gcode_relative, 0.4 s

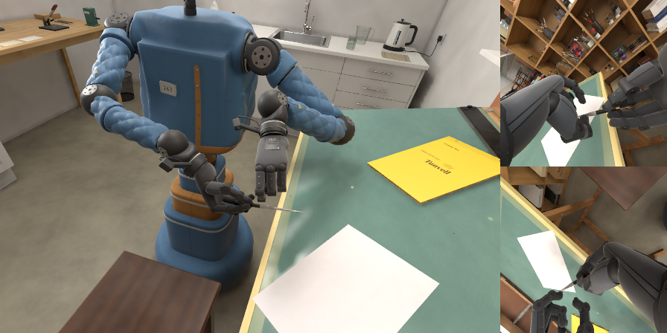R 477 337 1017, 5 99 10, 16 9 -98, 0, tips 16 41 123, 24 50 123, 6 55 125, -13 47 121. L 473 384 1047, 31 22 -92, -92 -16 -35, 12, tips 17 -27 107, 26 -66 109, 6 -44 75, -13 -40 66. Camera 903 440 1464, -77 -18 -61, -29 95 8

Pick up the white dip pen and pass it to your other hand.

T1 G91 G1 X0.0 Y0.0 Z0.0 A0.0 B0.0 C0.0 S0.6
T2 G91 G1 X8.3 Y4.6 Z-19.9 A0.3 B0.3 C-1.7 S6.2
T2 M100 (thumb) 0.1 -1.0 0.0
T2 M100 (index) -0.1 2.4 -0.3
T2 M100 (middle) 0.0 0.3 -0.2
T2 M100 (ring) 0.2 -0.3 -0.4
